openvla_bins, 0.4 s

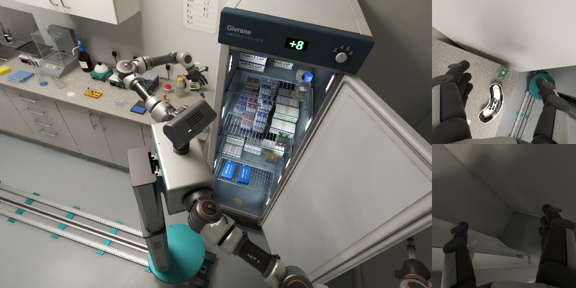R 736 416 861, 66 -15 73, 29 96 -6, 126, tips 0 -76 145, 23 74 147, 0 74 147, -23 74 147. L -83 -353 1516, 41 61 68, 2 74 -67, 118, tips 0 68 145, 23 -67 147, 0 -67 146, -23 -67 146. Base. Camera 1242, 9 -67 -74

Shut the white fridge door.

123 122 133 128 128 128 255 128 128 128 128 128 128 128 128 128 128 128 128 128 128 128 128 128 128 238 128 128 128 128 128 128 128 128 128 128 128 128 128 128 128
